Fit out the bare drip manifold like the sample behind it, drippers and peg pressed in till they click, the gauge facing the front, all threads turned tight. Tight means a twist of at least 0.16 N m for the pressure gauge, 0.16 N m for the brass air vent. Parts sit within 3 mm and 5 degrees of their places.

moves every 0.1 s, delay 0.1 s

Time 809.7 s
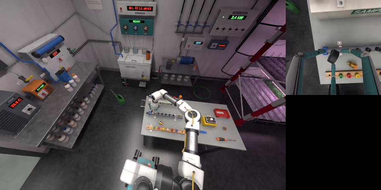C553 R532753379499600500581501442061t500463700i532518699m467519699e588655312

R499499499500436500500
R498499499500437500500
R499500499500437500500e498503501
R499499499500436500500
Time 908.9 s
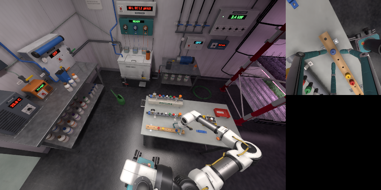C553 R595762327500600501407500463053t500467699i529517699m472517699e641651261

R499515500499499500500t500504500i497498500m504498500
R499521499t500504500i497498500
R499521499t500504500i497498500m504498500
R499517499t500504500i497498500m504498500
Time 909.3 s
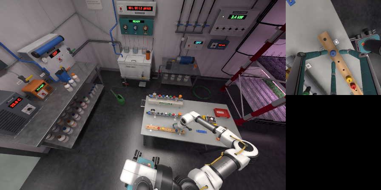C553 R596767327500600499407500462046t500471699i526515699m475515699e640653263

R498512499t500504500i497498500m504498500
R498506500t500504500i497498500m504498500
R499503499t500504500i497498500m504497500
Rt500504500i497498500
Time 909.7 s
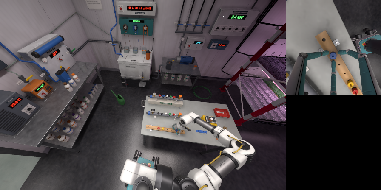C553 R595772327500600500407500462036t500476699i522513699m480512699e640655264

R499499499t500504500i497498500m503498500
Rt500504500i497498500m504498500
Rt500504500i497498500
Rt500504500i497498500m504498500
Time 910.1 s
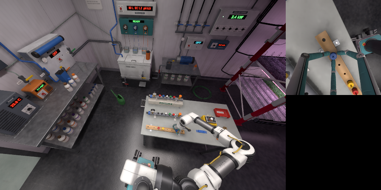C553 R596772327500600500407500462026t500481699i518510699m484509699e640656264

Rt500499500i497498500m504498500
Ri497498500m499500500
Rt500501500i500501500m501499500
Rt500507498i493497498m507495497
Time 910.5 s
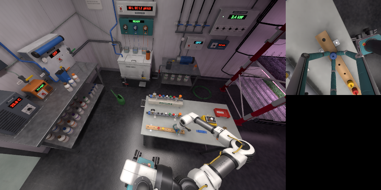C553 R596772327500600500407500462024t500481699i516509699m486509700e640655264

R498498500t500509498i491495497m511494496
R496490504t500509497i489493496m512493495
R491480510t500509497i489493496m512493496
R481473523m511493496
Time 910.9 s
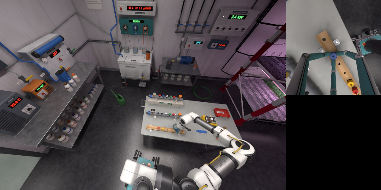C553 R595771328500600499407500462021t500483699i516508699m487508699e639655264

R471471535t500511497i486494495m511492496
R466473543t500509498i488494496m510492496e476490540
R464476546i488494496
R464477546
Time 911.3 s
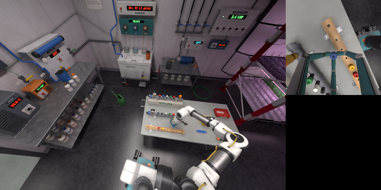C553 R586761340500600499408500462020t500483699i515509699m487508699e634652273

R464477546m511493496
R465477546
R464477546
R464479546
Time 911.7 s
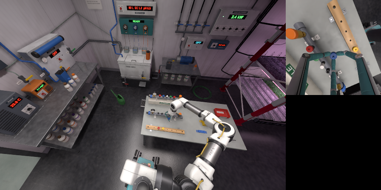C553 R573753357500600499407500462020t500483699i515509699m487508699e623650288

R465481544
R469489538
R476497529
R486501516
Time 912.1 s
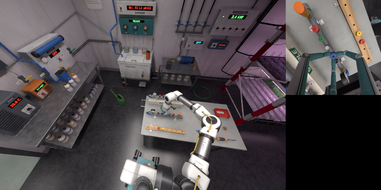C553 R562748372500600499407499462020t500483699i515509699m487508699e610650300

hold
hold
hold
R499499499
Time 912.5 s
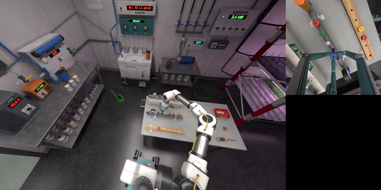C553 R560749375500600499407500462020t500483699i515509699m487508699e606651303

R499501500501501500500
R499509499502501501500
R500518498502500502500
R500522498
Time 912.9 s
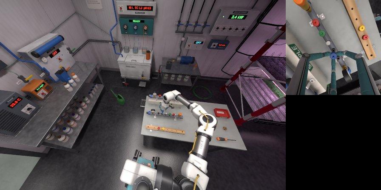C553 R560750375499600500407500463020t500483699i515509699m487508699e607651302

R500520499
R499516499501500500500
R498512499
R498508499
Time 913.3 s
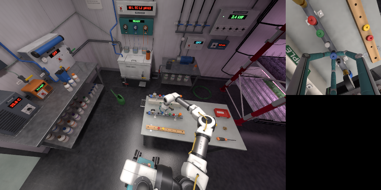C553 R560758375498600502407499462020t500483699i515509699m487508699e607656302

R499506499
hold
hold
Rt500510496i487493495m512492495
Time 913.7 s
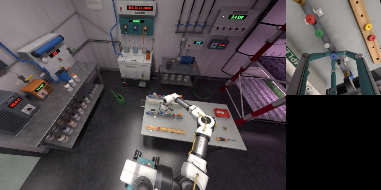C553 R560760375498600502407499462020t500483699i515509699m487508699e607657302

Rt500512496i485492495m514491495
Rt500513496i483491494m516490494
R499501499t500517494i478487491m521487491
R499503499t500530487i463478480m537478480e498501502
R499506499t500541480i450471468m550470468
R499509499t500541480i450471468m550470468
R499511499i450470468m549469468
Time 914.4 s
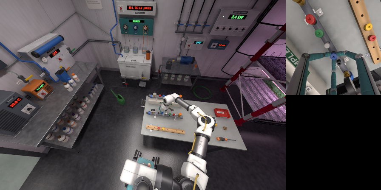C553 R560760375498600502407499462018t500485698i514509698m488509699e607657303

R499513499
R499516499i450470469m550469467
R498517499
R498518499
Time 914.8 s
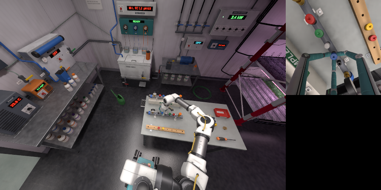C553 R561760377498600503407499463018t500486697i514509698m489509698e606657304

hold
hold
R499512499
R499506499
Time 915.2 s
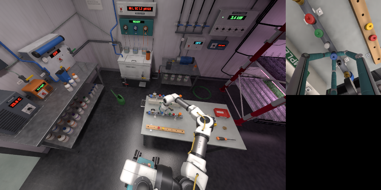C553 R561761378497600503407499463018t500485697i515509698m489509698e606658305

R499502499
R499498499
R498497498
R498496498
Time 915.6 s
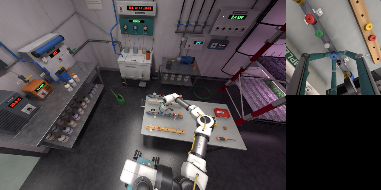C553 R560760376498600502407499463018t500485697i514509698m489509698e606657304

hold
Rt500534485i458475476m542474475
Rt500533486i459476477m540474476
Rt500537483i455473473m545472472
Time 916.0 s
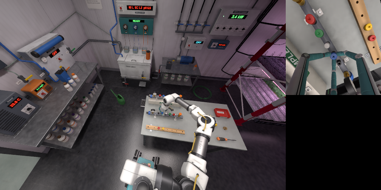C553 R560760375498600502407498462018t500485697i514509698m489509698e606656302

Rt500541480i450471468m550470467
Rt500532486i461477479m539476478
R499498499t500511497i486492495m514491495
R499499499t500499500i501500500m499500500
Rt500499500i501501500
Rt500498500i501501500m499501500
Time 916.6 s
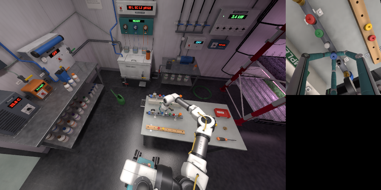C553 R560760375498600502407499462020t500484698i515509699m487509699e607656302

Rt500498500i501501500m499501500
R498496498t500494500i505502500m494503500
R497486494t500487501i511506500m486507500
R494476486t500488501
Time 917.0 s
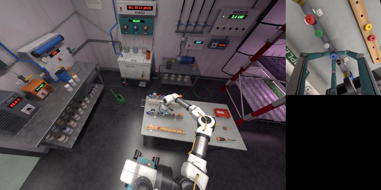C553 R560759374498600502407499462031t500478698i519511699m483512699e607656302

R488475468t500492501i507504501m491504501
R482482449499500499500
R478491437
R476496433498500499500t500499500m500499500e515485486
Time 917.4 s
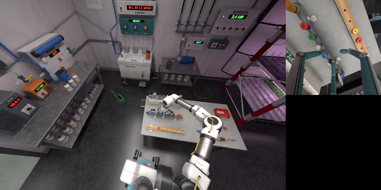C553 R556752362498600502407499462053t500468699i528516700m471517700e612650298

R476503433498501499500e511488489
R477509437
R482522451498500499500
R489529470
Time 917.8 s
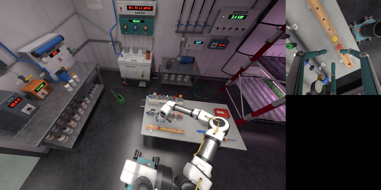C553 R548754339500600501407500463053t500467699i529517700m471517700e616645294

R494525486
hold
hold
hold
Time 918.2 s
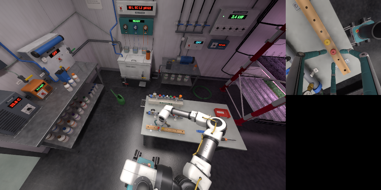C553 R547761334500600500407500463053t500467699i529517700m471517700e616649295

R499508499t500502500i497498500m503499500
R499517499t500504500i495497500m505498500
R499523498t500504500m505497500
R499521499t500504500i495497500m504497500
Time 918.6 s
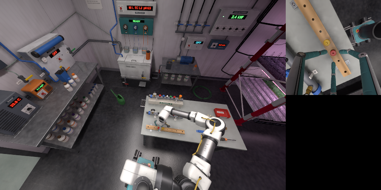C553 R547765334500600500407500463046t500470699i525514700m474515700e615650296

R499516499t500504500i495497500m504497500
R499512499t500504500i495497500m505497500
R499507499t500504500i495497500m505498500
Rt500504500i495497500m505498500
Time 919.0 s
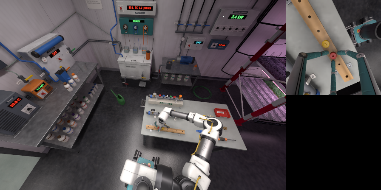C553 R547771334500600500407500463036t500474699i520511700m479512700e615655297

Rt500504500i495497500m505497500
Rt500504500i495497500m504497500
Rt500504500i495497500m504497500
Rt500504501i499500500m501500500
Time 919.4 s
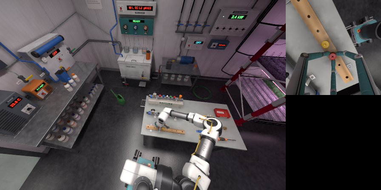C553 R547772334500600500407500463023t500480699i514508700m485509700e614655297

Rt500504499i494496498m507496498
R499500500t500508497i487493495m513492495
Rt500512495i481489492m519489492
hold
Rt500512496m517490493
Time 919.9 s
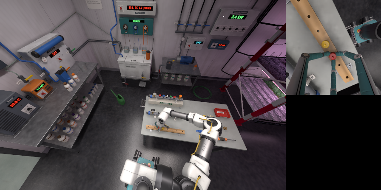C553 R547772334500600500407500463020t500481699i513507699m487508699e614655297

R499497501m516490493
R499488506
R499476515e499486500
R501467533
R501462550
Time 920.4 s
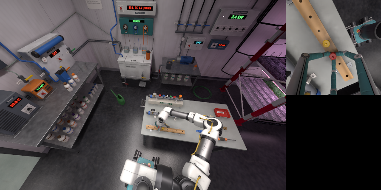C553 R547769335500600499407500463020t500482698i513508699m487509699e614654297

R502465557
R502465560
R502466561
R501469560
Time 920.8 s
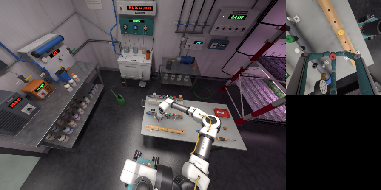C553 R548757354500600499407500463020t500481699i513507699m487508699e609650300

R501479552
R501490541
R501497524
hold
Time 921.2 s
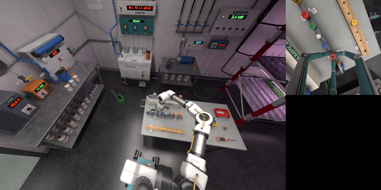C553 R549749374500600499407500463020t500481699i513507699m487508699e600650306

hold
hold
R499508498
R498517498
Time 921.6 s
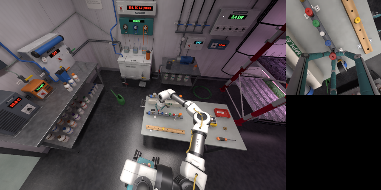C553 R549749376500600500407500463020t500481699i513507699m487508699e599651307

R498522498
R498520499
R498516499
R499513499m515489494
